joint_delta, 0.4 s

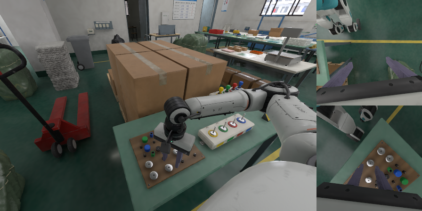R joints 73 65 -83 132 -101 89 -47, 331 -247 57, 0 -1 -100, 92 40 0, 44. L joints 141 60 -124 101 -65 97 -144, 418 342 281, 0 0 -100, 0 100 0, 128. Torso joints 351. Base. Camera 142 -50 528, 66 -46 -59, -58 -82 0

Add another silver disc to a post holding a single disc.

R492484496496489494513500 L500500500499500500499500 B500500500
